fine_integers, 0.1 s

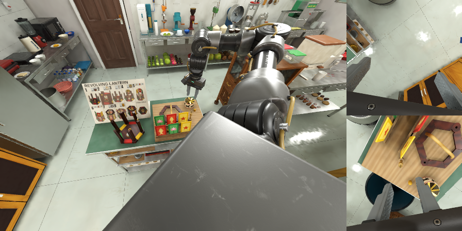R 365 -545 268, 0 2 -100, 99 12 0, 39. L 482 409 499, 0 0 -100, 0 100 0, 110. Base. Head -49 51. Camera 99 -58 739, 41 -48 -78, -76 -65 0
36473,-54451,26811,-20782,-23375,-210,3922,48230,40919,49861,-5,31412,-11,11000,0,0,0,-8630,8915

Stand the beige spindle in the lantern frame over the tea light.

35381,-55000,21593,-21440,-22880,-61,3922,48319,40910,49837,-4,31416,-5,11000,-3,0,0,-8624,8915
